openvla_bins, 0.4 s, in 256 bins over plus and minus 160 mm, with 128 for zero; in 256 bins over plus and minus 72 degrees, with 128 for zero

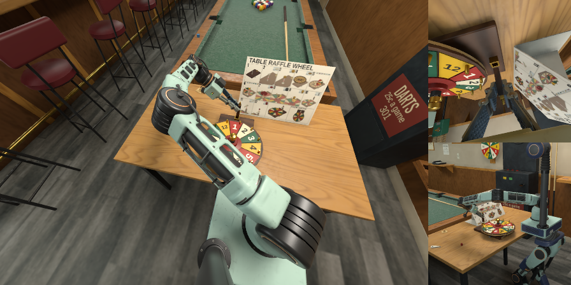R 113 -187 737, 73 49 48, 22 -83 51, 15. Base. Camera 661, 0 -52 -86

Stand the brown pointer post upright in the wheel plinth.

127 135 140 128 128 128 0 128 128 128
